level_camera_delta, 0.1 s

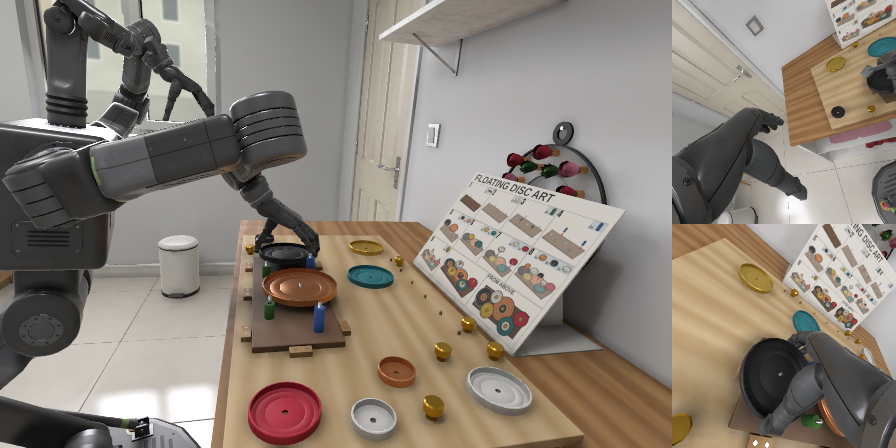R -99 315 829, 1 100 0, 100 -1 6, 96, tips 16 -22 117, 21 117 118, 4 116 120, -12 112 119, -29 108 99. L -413 24 1062, 0 100 0, -89 0 -46, 96, tips 15 12 123, 21 -106 124, 4 -106 125, -13 -107 122, -28 -104 102. Base. Camera 372, 2 27 96, 100 -7 0

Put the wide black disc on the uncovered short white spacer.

R500507500t496505502i499487505m500494501r500496502l500500500 L500500500 B500500500
